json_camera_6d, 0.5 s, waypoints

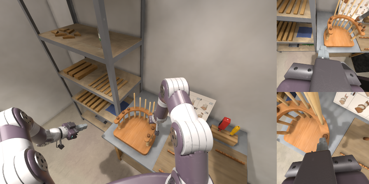R 111 212 895, -5 36 93, 99 -8 8, 0. L -341 220 790, 53 -1 85, 75 48 -46, 0. Base. Camera 1777, 0 -73 -69
{"right": {"position": [0.111, 0.212, 0.895], "rotation": [-0.101, -0.930, 0.354, 0.994, -0.078, 0.079], "gripper": 0.000}, "left": {"position": [-0.341, 0.220, 0.790], "rotation": [0.400, -0.878, -0.263, 0.749, 0.478, -0.458], "gripper": 0.000}, "base": [0.000, 0.000, 0.000]}

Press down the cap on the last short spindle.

{"right": {"position": [0.104, 0.247, 0.890], "rotation": [-0.120, -0.927, 0.355, 0.991, -0.092, 0.094], "gripper": 0.000}, "left": {"position": [-0.342, 0.221, 0.788], "rotation": [0.398, -0.879, -0.264, 0.750, 0.477, -0.459], "gripper": 0.000}, "base": [0.000, 0.000, 0.000]}
